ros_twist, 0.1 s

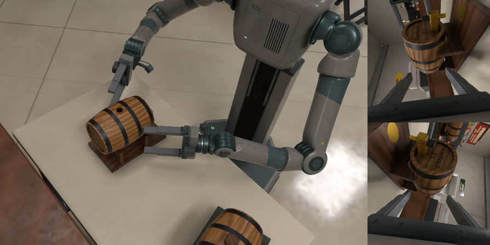R 588 -322 146, 91 39 -12, 5 18 98, 110. L 636 -115 130, 58 -81 -1, 1 2 -100, 102. Base. Camera 1166 328 1101, -54 -32 -78, -59 80 8

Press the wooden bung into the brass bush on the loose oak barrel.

right_twist: {linear: {x: -0.014, y: -0.078, z: -0.052}, angular: {x: 0.73, y: 0.65, z: -0.18}}
right_gripper: {position: 0.076}
left_twist: {linear: {x: -0.099, y: 0.076, z: 0.068}, angular: {x: 0.59, y: -0.16, z: -0.59}}
left_gripper: {position: 0.066}
cmd_vel: {linear: {x: 0.000, y: 0.000}, angular: {z: 0.00}}
